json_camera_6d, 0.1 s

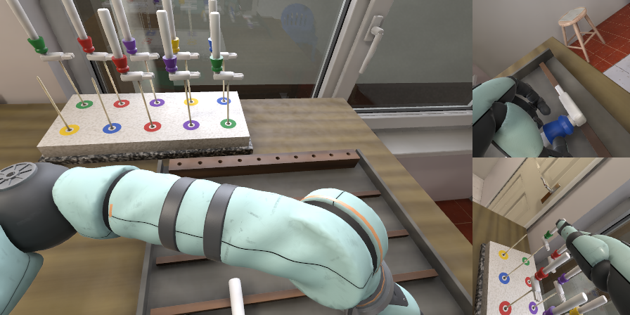R -103 -166 271, -26 59 76, -84 -53 13, 25, tips 46 87 63, 22 121 81, 3 129 86. L 168 223 282, -2 86 51, -99 6 -14, 19, tips 13 -17 90, 14 -62 91, 6 -36 63. Base. Head -9 23. Camera 376, 6 -70 -71
{"right": {"position": [-0.103, -0.166, 0.271], "rotation": [-0.485, 0.601, -0.635, -0.835, -0.534, 0.132], "gripper": 0.025, "thumb": [0.046, 0.087, 0.063], "index": [0.022, 0.121, 0.081], "middle": [0.003, 0.129, 0.086]}, "left": {"position": [0.168, 0.223, 0.282], "rotation": [0.154, 0.510, -0.846, -0.988, 0.061, -0.143], "gripper": 0.019, "thumb": [0.013, -0.017, 0.090], "index": [0.014, -0.062, 0.091], "middle": [0.006, -0.036, 0.063]}, "base": [0.000, 0.000, 0.000], "head": [-0.150, 0.398]}

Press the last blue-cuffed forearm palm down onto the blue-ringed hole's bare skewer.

{"right": {"position": [-0.103, -0.166, 0.270], "rotation": [-0.485, 0.602, -0.635, -0.835, -0.534, 0.131], "gripper": 0.025, "thumb": [0.047, 0.087, 0.063], "index": [0.022, 0.121, 0.082], "middle": [0.003, 0.128, 0.087]}, "left": {"position": [0.169, 0.229, 0.288], "rotation": [0.154, 0.512, -0.845, -0.988, 0.061, -0.143], "gripper": 0.019, "thumb": [0.013, -0.017, 0.090], "index": [0.014, -0.062, 0.091], "middle": [0.006, -0.036, 0.062]}, "base": [0.000, 0.000, 0.000], "head": [-0.151, 0.398]}
